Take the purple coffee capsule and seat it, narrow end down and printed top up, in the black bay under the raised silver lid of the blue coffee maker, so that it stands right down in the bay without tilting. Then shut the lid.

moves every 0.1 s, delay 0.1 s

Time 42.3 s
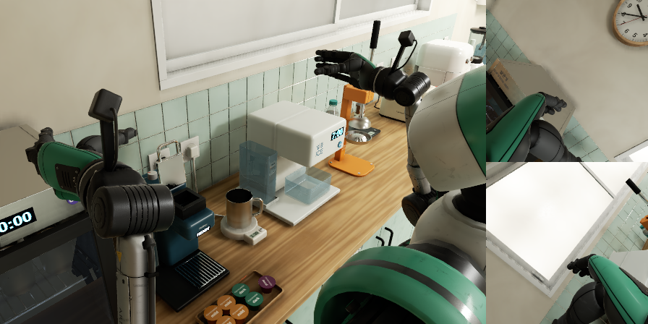C529 R543563481402503517517492598096t515488623i521606624m504606625r487607622l472604602e615645449 L442562374495510599600497505096t515512623i521394624m504394625r487393622l472396602e481631286

hold
Rm500498500
Ri498500500m500481499r500489501l500498501
Ri496500500m500456485r500458494l502476507
Ri495500500m502445462r502437467l506446496
Rm502459456r503449447l507439468
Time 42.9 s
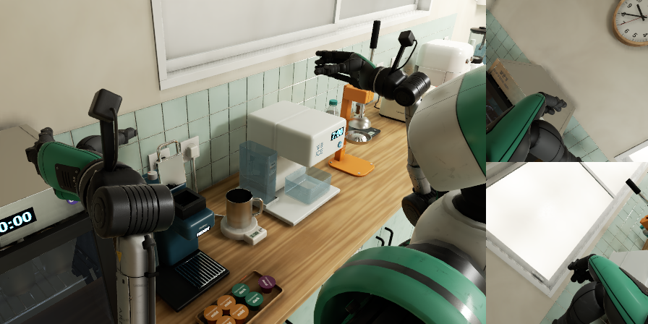C529 R543563481402503517517492598086t515488623i518605624m504572617r487577620l473589608e615645449 L442562374495510599600497505096t515512623i521394624m504394625r487393622l472396602e481631286

Ri498500500m502482469r502477457l505461455
Rl501490465
Rm500499494r500500496l500501484
Ri500499500m500500496r500501495
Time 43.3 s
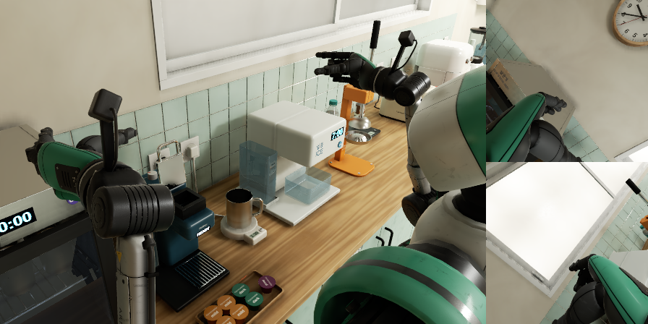C529 R544563481402503517517492598072t515488623i516605624m506543578r490539571l478539564e615645449 L442562374495510599600497505096t515512623i521394624m504394625r487393622l472396602e481631286

R496504501500500499500t500506501i500494501l501500497
R490511503500500497500t500511501i500489501
R482520505499499494500t500512501i500486501m500500499
R475529506498499492500t500513500i500486500
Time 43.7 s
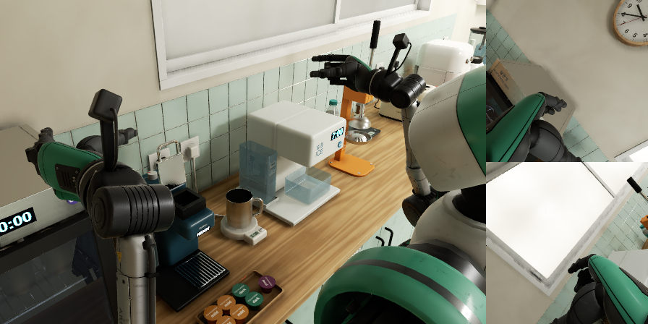C529 R541566482402506517517492598059t515496624i516596625m506543575r490540566l479539560e615645449 L442562374495510599600497505096t515512623i521394624m504394625r487393622l472396602e481631286

R472535505498499491500t500512500i500494500
R471540502498499490500t500506500i500494500
R473543499498499489500t500502500i500497500e506506494
R476544495498499488500t500506500i500491500m500500499r500500499l500500499
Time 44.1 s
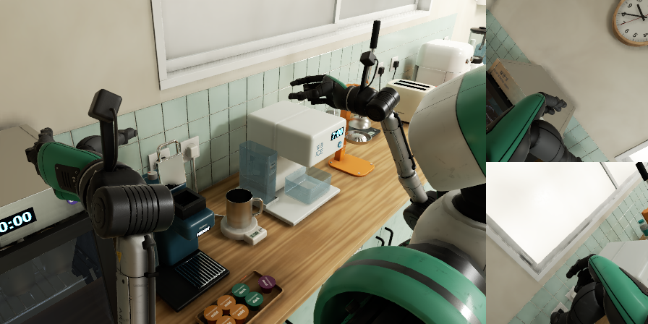C529 R528583483403520515514493599042t515508624i516585625m506543574r490540566l479539560e615648446 L442562374495510599600497505096t515512623i521394624m504394625r487393622l472396602e481631286

R480545492498499488500t500503500i500499500m500501500r501500500l500500499
R482546488498499488500t500506500i500495500m500500499r500500499
R485546485498499488500t500499500i500503500m500500501r500500501l500500501e507507491
R489546482498499488500e509507491
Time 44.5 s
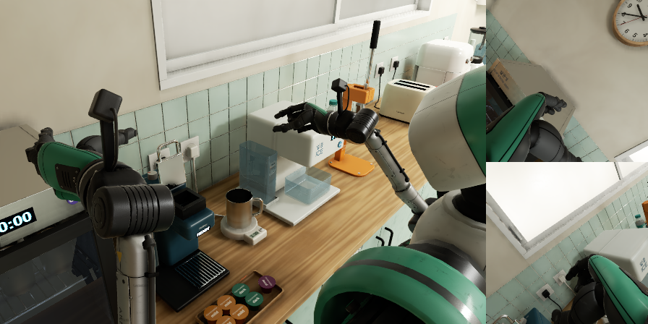C529 R520604479408538513511493599034t515512624i516580625m506544574r490540566l479539559e617652443 L442562374495510599600497505096t515512623i521394624m504394625r487393622l472396602e481631286

R493546479498499489500e510508490
R496545477498499489500e510508489
R498544476498499489500r500500499e510507488
R500544474498499489500e510507488
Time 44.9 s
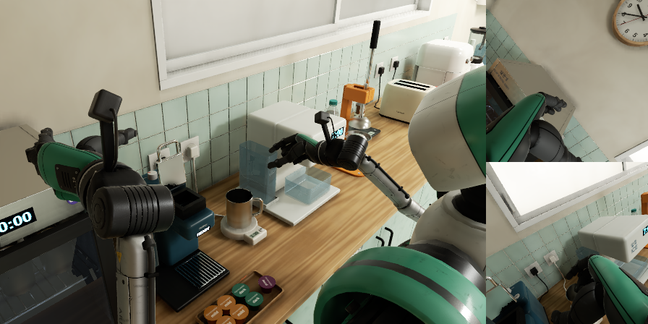C529 R518624469416553511509494599038t515510624i516583625m506544575r490540567l479539560e622655438 L442562374495510599600497505096t515512623i521394624m504394625r487393622l472396602e481631286

R501544473498499489500e510507488
R502544473498499489500e508507488
R502543474498499489500e507506488
R501544474498499489500e506506488
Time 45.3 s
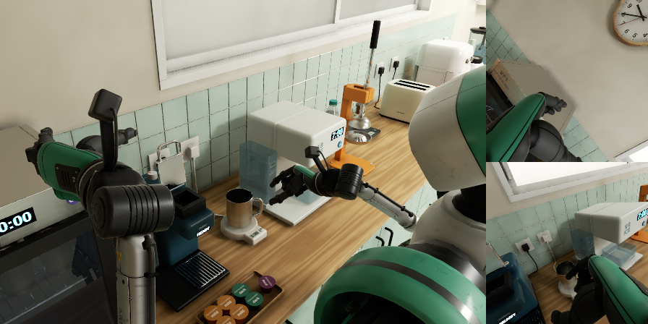C529 R519644457425566508506495600038t515510624i516583625m506544575r490540566l479539560e626658433 L442562374495510599600497505096t515512623i521394624m504394625r487393622l472396602e481631286

R500545476498499489500e504506488
R499546477498499489500e501506488
R497547479498499489500e498506489
R495547482498499489500e494506490
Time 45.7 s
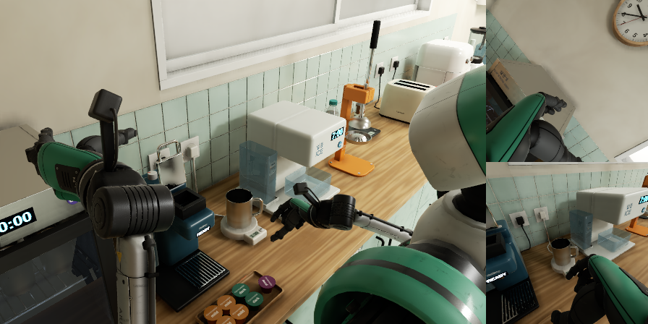C529 R519664447437577505504497600038t515510624i516583625m506544575r490540566l479539560e627660427 L442562374495510599600497505096t515512623i521394624m504394625r487393622l472396602e481631286

R494545486498499489500
R494540490498499490500
R494530493498499492500
R496520496499499495500
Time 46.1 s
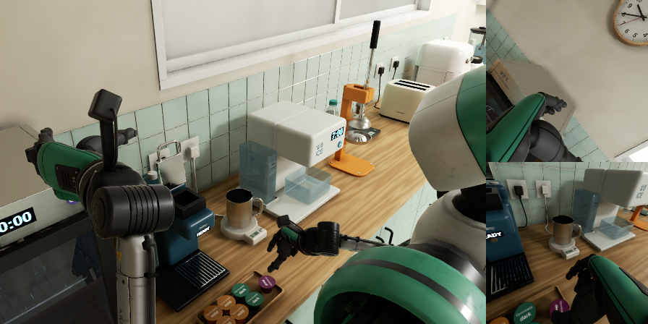C529 R517683441449586502503499600038t515510624i516583625m506544575r490540566l479539560e624663423 L442562374495510599600497505096t515512623i521394624m504394625r487393622l472396602e481631286

R499511498
R500504500500500499500
hold
R500499500
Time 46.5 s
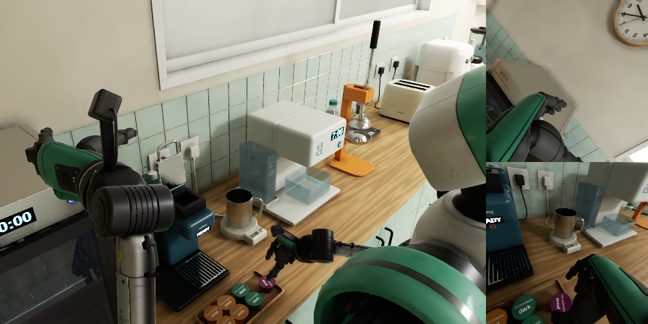C529 R516688440452588501502500600038t515510624i516583625m506544575r490540566l479539560e623664422 L442562374495510599600497505096t515512623i521394624m504394625r487393622l472396602e481631286

hold
R499505500
R497513501
R496518502e500500501
R496519501
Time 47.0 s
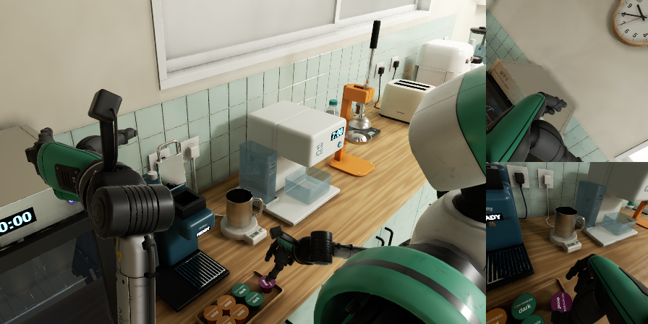C529 R516690440452588501502500600038t515510624i516583625m506544575r490540566l479539560e622664421 L442562374495510599600497505096t515512623i521394624m504394625r487393622l472396602e481631286

R497518501499500500500
R499516501
R500514500
R500512500
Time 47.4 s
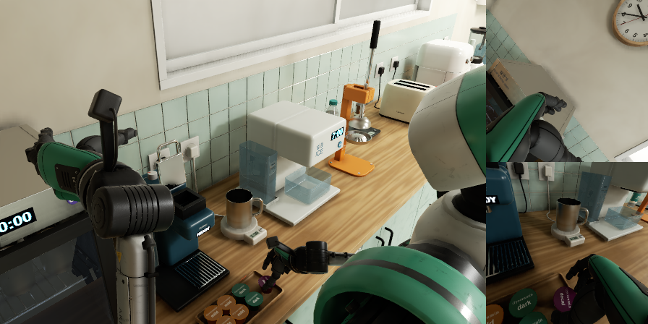C529 R514698441452588501502500600038t515510624i516583625m506544575r490540566l479539560e622664421 L442562374495510599600497505096t515512623i521394624m504394625r487393622l472396602e481631286

R500508500
hold
hold
Ri500499500
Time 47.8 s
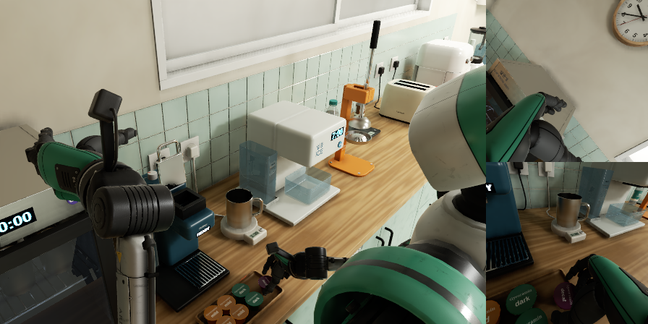C529 R514702441452588501502501600038t515510624i516583625m506544575r490540566l479539560e622664420 L442562374495510599600497505096t515512623i521394624m504394625r487393622l472396602e481631286

Rt500506500i500494500
Rt500512500i500488500
hold
Rt500502500i500498500m500500499l500500499
Rt500505499i500494499m500500498r500500498l500500498
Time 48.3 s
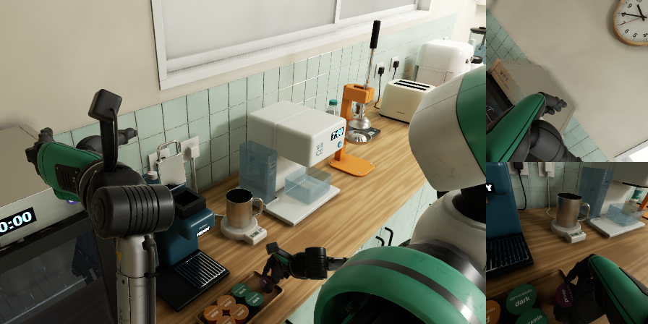C529 R514702441452588501502501600024t515520625i516573625m506543575r490540566l479539560e622664420 L442562374495510599600497505096t515512623i521394624m504394625r487393622l472396602e481631286

Rt501509498i501490498m500500497r500500497l501500497
R500495500t501511498i501489498m500500497r500500497
R500486500t500509499m500500497r500500497l501501497
R499474501m500500497r500500497e497498507
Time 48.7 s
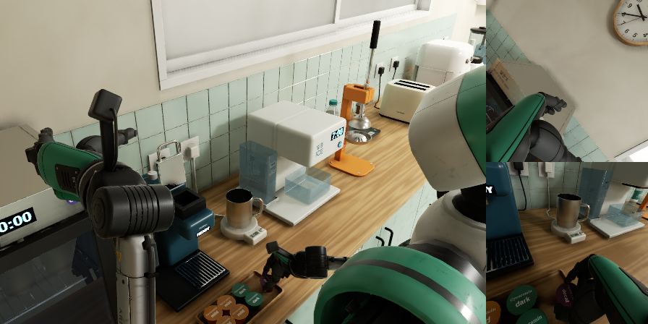C529 R514700441452588501502500600021t516521624i516571625m506544571r490540563l479539557e622664420 L442562374495510599600497505096t515512623i521394624m504394625r487393622l472396602e481631286

R498463501500499500500m500500497r500500497l501500498
R496455502t501510498m500500497r500500497l500500498
R494450503500499500500i501490498m500500497l500500498
R492448504t501512498i501489498m500500497r500501497l500500498e478496510
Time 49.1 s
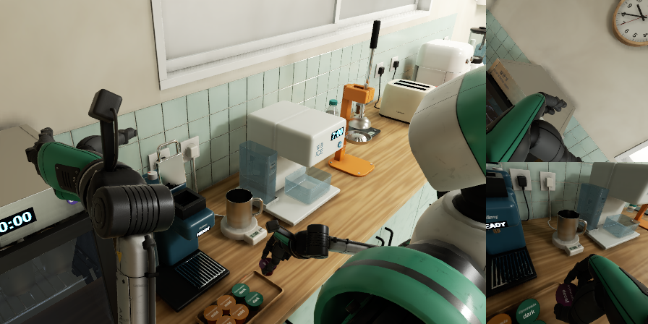C529 R513683442452588500501500600021t515521624i516571625m506544567r490540559l479540554e620664423 L442562374495510599600497505096t515512623i521394624m504394625r487393622l472396602e481631286

R490448504500499500500m500500497l500501498e473494512
R487449506e468493512
R484451509500499500500m500501498r499501499l500501499e463490512
R480452511
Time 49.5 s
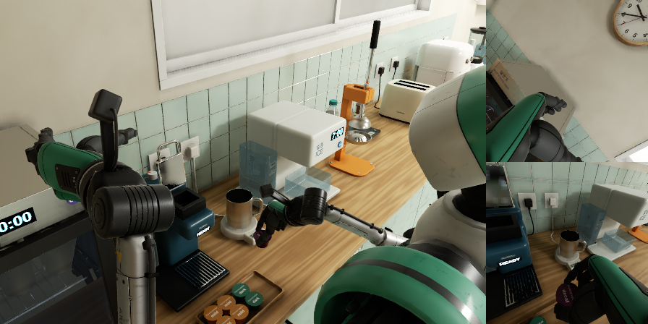C529 R508661444452588500500500600021t515521624i516571625m506544564r490541557l479541552e608661427 L442562374495510599600497505096t515512623i521394624m504394625r487393622l472396602e481631286

R476454513500499500500
R470459515r500502499l500501499e460475518
R465465518501499500500e464467525
R462471520e470462527
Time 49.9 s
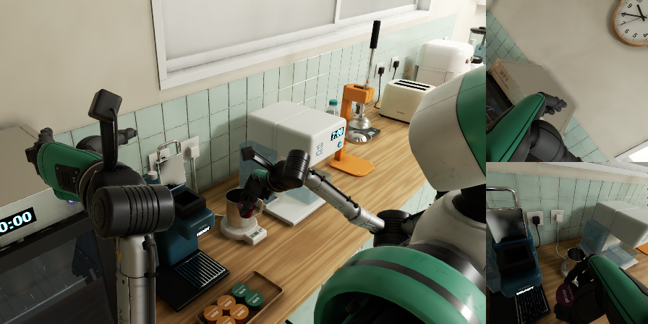C529 R497643450452588499499500600022t515521624i516571625m506545563r490542556l478542551e590653433 L442562374495510599600497505096t515512623i521394624m504394625r487393622l472396602e481631286

R459478522500499501500e474459527
R459485523e479460523
R462492521500499501500e482464516
R470496517e486473508
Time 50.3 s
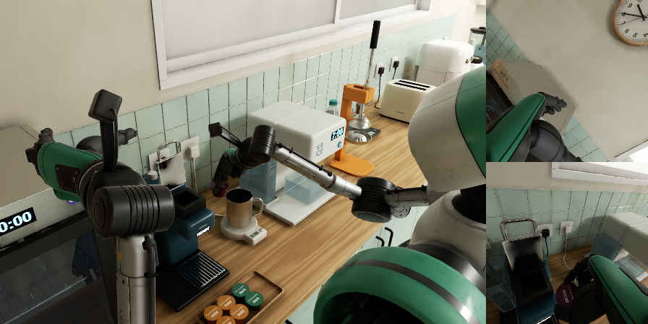C529 R479634459452588499497500600022t515521624i516571625m506545563r490543556l478542551e578636444 L442562374495510599600497505096t515512623i521394624m504394625r487393622l472396602e481631286

R479500512e490485502
R489501506
R496501502
hold
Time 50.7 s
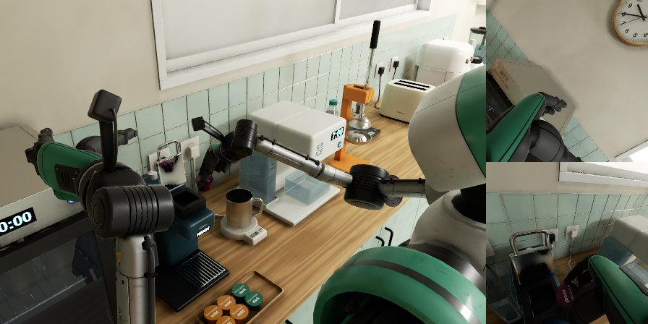C529 R471634463452588499497500600022t515521624i516571625m506545563r490543556l478542551e573628446 L442562374495510599600497505096t515512623i521394624m504394625r487393622l472396602e481631286

hold
R499501500
R492502500
R483504500500499500500
R477506499
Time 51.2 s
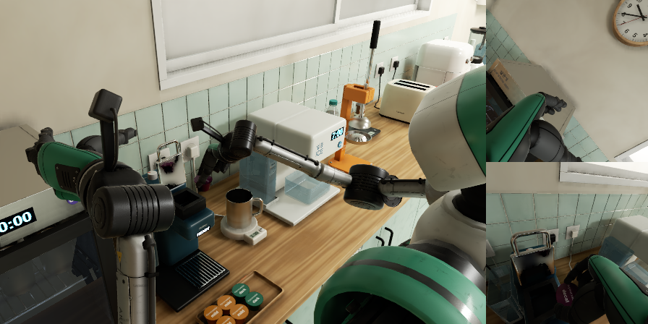C529 R470634464452588499497500600022t515521624i516571625m506545563r490543556l478542551e572628445 L442562374495510599600497505096t515512623i521394624m504394625r487393622l472396602e481631286

R476509498500499500500
R481510499
R489510500
R494510500
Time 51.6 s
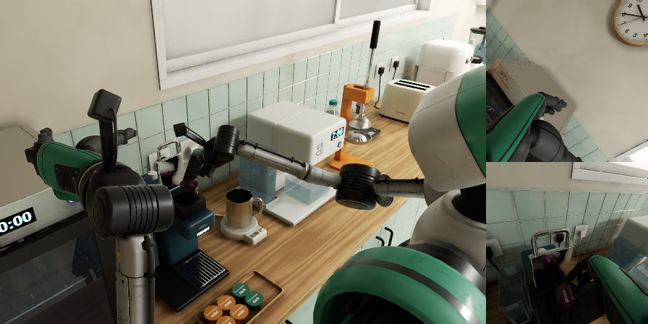C529 R460638463452588498495500600022t515521624i516571625m506545563r490543556l478542551e565625441 L442562374495510599600497505096t515512623i521394624m504394625r487393622l472396602e481631286

R497511500
R498512500
R499512500
R500510500
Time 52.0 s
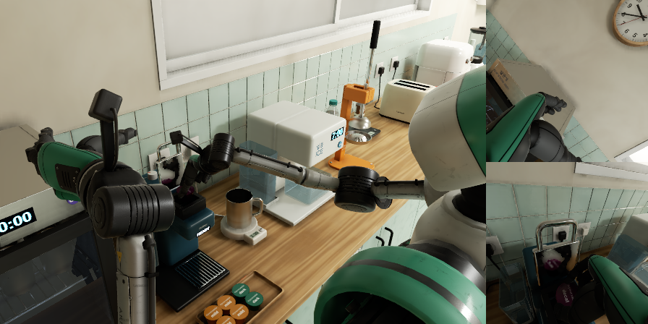C529 R458643463452588498495500600022t515521624i516571625m506545563r490543556l478542551e565626439 L442562374495510599600497505096t515512623i521394624m504394625r487393622l472396602e481631286

R500507500
R500504500
hold
hold
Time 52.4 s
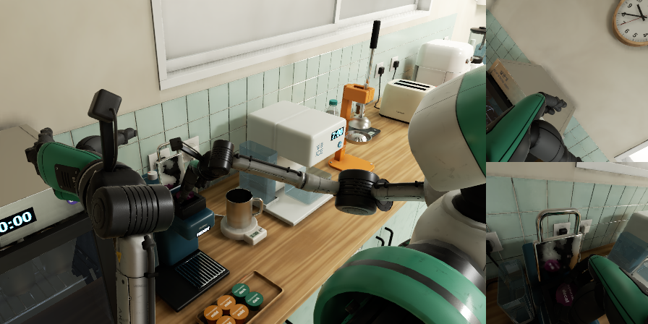C529 R458646463452588498495500600022t515521624i516571625m506545563r490543556l478542551e565627439 L442562374495510599600497505096t515512623i521394624m504394625r487393622l472396602e481631286

hold
R501498500t501506499i500494499
Rt499500500i500499500
R500497500t500499500i500501500
R500496500t500499500i500502500
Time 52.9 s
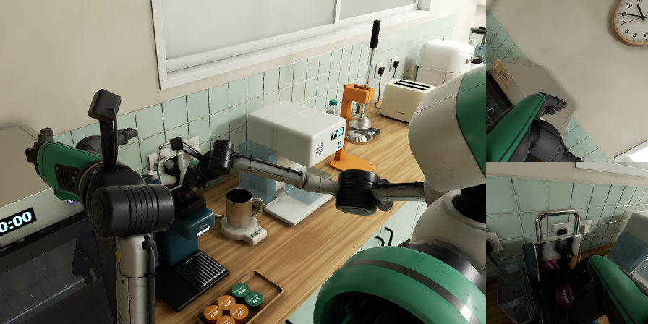C529 R458646463452588498495500600023t515521624i515572625m506545563r490543556l478542551e565628439 L442562374495510599600497505096t515512623i521394624m504394625r487393622l472396602e481631286

R500493499t500498500i500502500
R501490499t500497500i500503500m500500501r500499501l500500501
R501481498501499500500t500494500i500506500m500499505r500498504l500498504
R501473498502498499500i500506500m500498507l500499503
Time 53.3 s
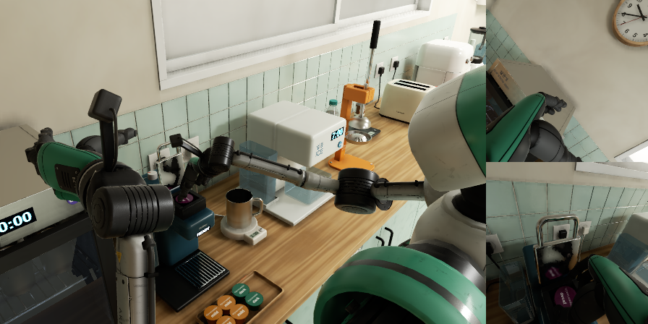C529 R458643463452588498495500600026t515518624i515574625m506545563r490543556l478542551e565627439 L442562374495510599600497505096t515512623i521394624m504394625r487393622l472396602e481631286

R500467496507496499500m500499507r500499506l500499504e497485506
R498464495512493499500m500500506
R498462495514492499500r500500504l501498504
R497461494514491499500r500500502
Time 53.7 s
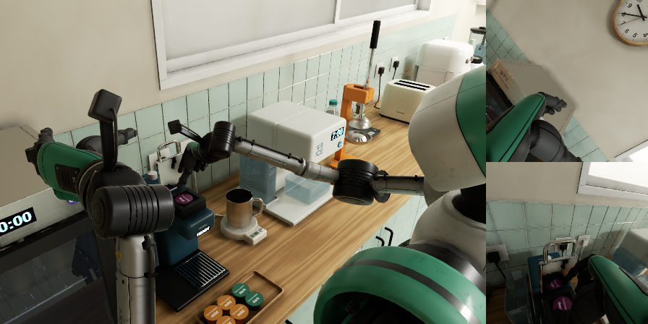C529 R458630462453588504489490599033t515514624i515580625m506543572r490541562l478540556e564621441 L442562374495510599600497505096t515512623i521394624m504394625r487393622l472396602e481631286

R496462496515491499500m500500501r500500502l501499503
R493463499515492499500r500500502
R487470506513493499500
R481479513510493500500r500499501
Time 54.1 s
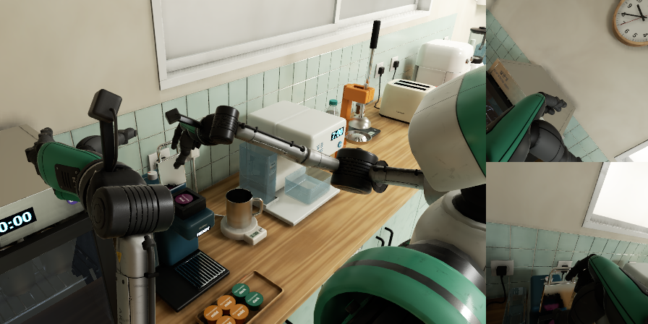C529 R456613461453586517476469592033t515513624i515580625m506543574r490541565l479539559e562614443 L442562374495510599600497505096t515512623i521394624m504394625r487393622l472396602e481631286

R482494516507495500500
R486508514505497500500e498495499
R492515508
R498514503
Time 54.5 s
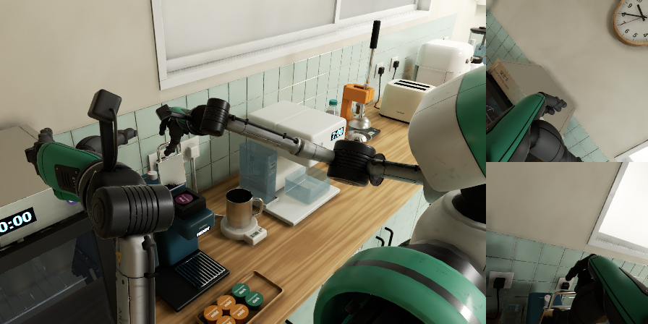C529 R449610467452585524469459586033t515513624i515580625m506543574r490540566l479539559e560609442 L442562374495510599600497505096t515512623i521394624m504394625r487393622l472396602e481631286

R501509500
hold
hold
hold
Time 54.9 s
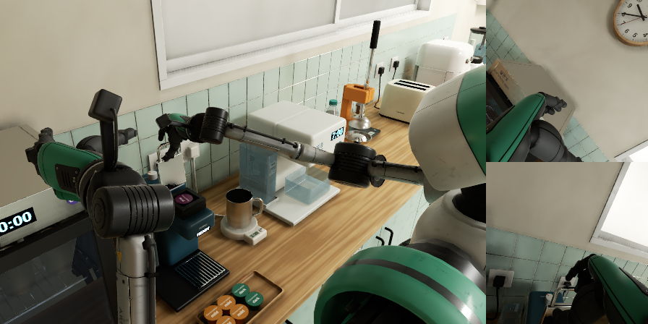C529 R448614467452584524469458585033t515513624i515580625m506543574r490540566l479539559e560611442 L442562374495510599600497505096t515512623i521394624m504394625r487393622l472396602e481631286

R508500493
R516500485
R525502478 L501499500
R531507473500500500500
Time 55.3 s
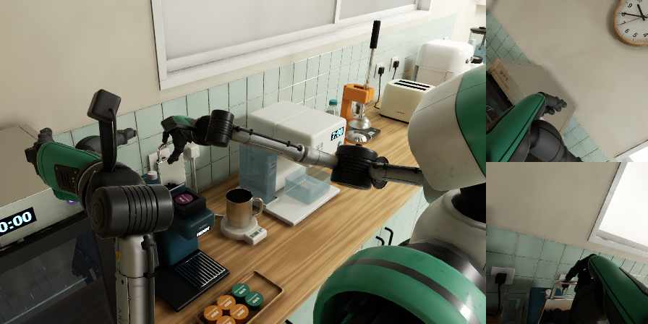C529 R452614463451584524469458585034t515513624i516581625m506543574r490540566l479539559e563613443 L442562374495510599600497505096t515512623i521394624m504394625r487393622l472396602e481631286

R532515471i499499500e519520510
R530521472e518519508
R527527475i499498500e517521504
R523530479e516520502
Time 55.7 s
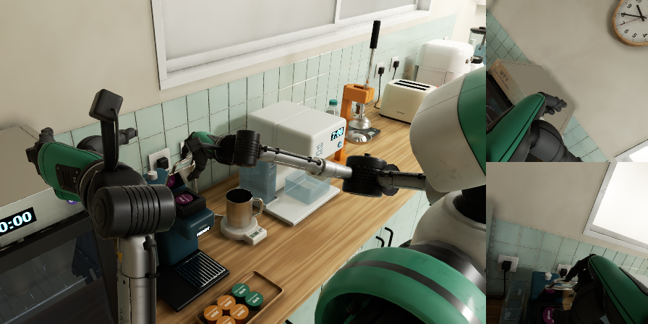C529 R466620451451583525470457585034t515513624i515581625m506543574r490540566l479539559e570622447 L443562374495510599600497505096t515512623i521394624m504394625r487393622l472396602e481631286

R518530484
R513527488
R509522491
R506517494
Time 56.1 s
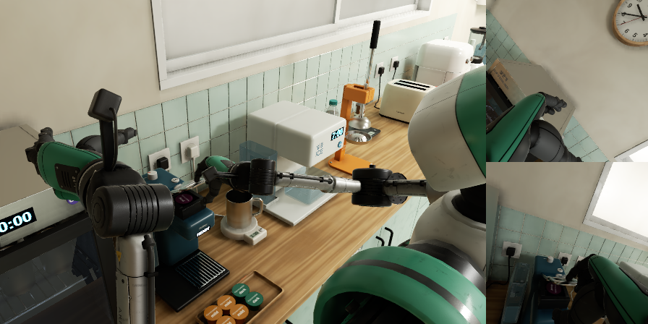C529 R473632444451584524469458585033t515513624i515580625m506543574r490540566l479539559e577630448 L442562374495510599600497505096t515512623i521394624m504394625r487393622l472396602e481631286

R504516496i500501500
R503515497
R503514498500500500500
R502512498
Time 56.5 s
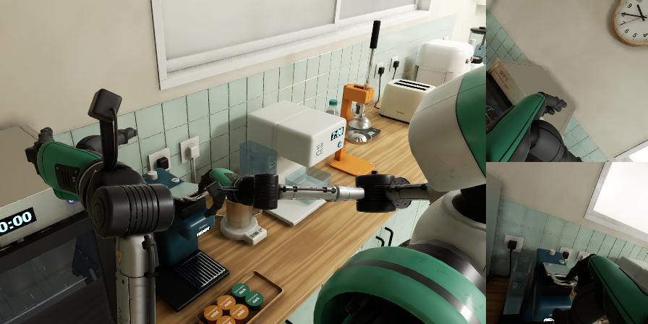C529 R475639443452584524469458585034t515513624i515581625m506543574r490540566l479539559e579633447 L442562374495510599600497505096t515512623i521394624m504394625r487393622l472396602e481631286

R502511498
R502511499e503501501
R501509499
R501507500
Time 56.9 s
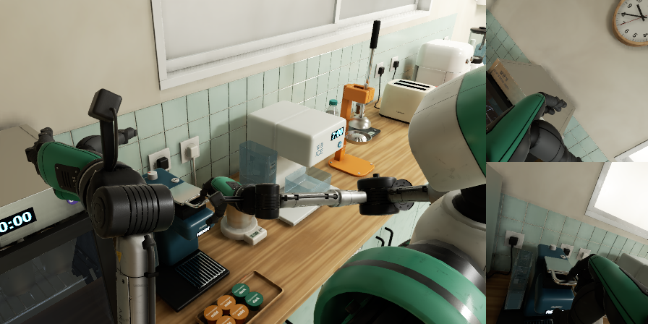C529 R476644442451584524469458585034t515513624i515581625m506543574r490540566l479539559e581635447 L442562374495510599600497505096t515512623i521394624m504394625r487393622l472396602e481631286

hold
R500501500
hold
hold
R500493500t500497500i500502500
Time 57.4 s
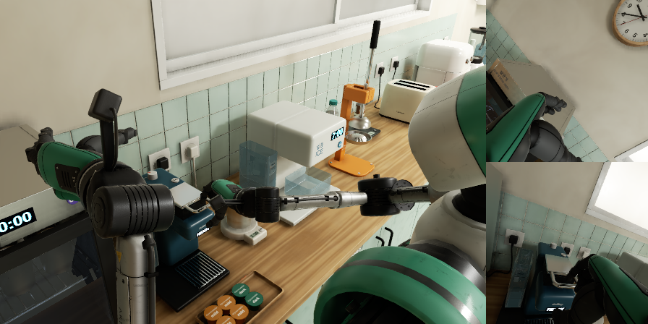C529 R476645442451584524469458585034t515513624i515581625m506543574r490540566l479539559e582636447 L442562374495510599600497505096t515512623i521394624m504394625r487393622l472396602e481631286

R501485500t500491500i500508500
R504475499t500486500i500513500
R510469497
R521468493e502491507
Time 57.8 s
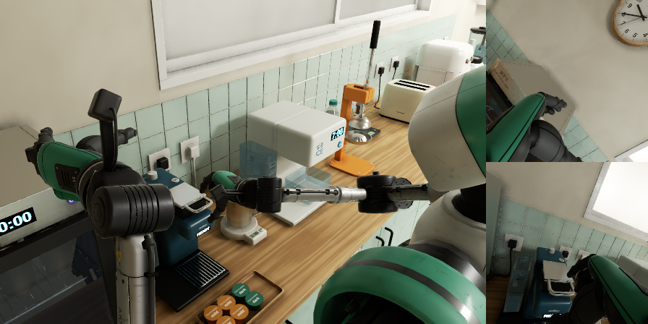C529 R477637442451584524469458585049t515503625i514591625m506543574r490540566l479539559e581634447 L442562374495510599600497505096t515512623i521394624m504394625r487393622l472396602e481631286

R531470490e507492509
R535477488e510496508
R533485488e510500506
R526491491e508501504
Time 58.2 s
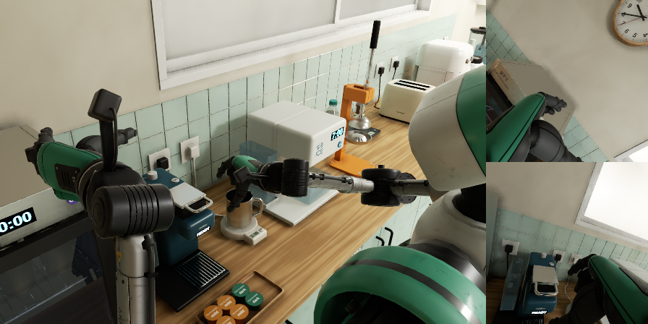C529 R490626437451584524469457585055t515499624i515594625m506543574r490540566l479539559e583631451 L442562374495510599600497505096t515512623i521394624m504394625r487393622l472396602e481631286

R517495494e505500503
R508498497
hold
hold
